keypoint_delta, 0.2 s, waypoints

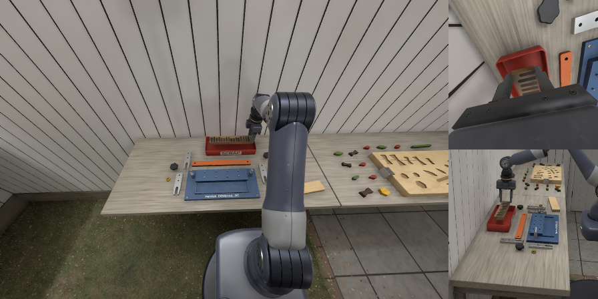R 151 586 612, -7 100 1, 4 1 -100, 49. Base. Camera 673, 0 75 66, 100 0 0

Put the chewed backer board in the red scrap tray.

R499511501500500491499500510 B500500500
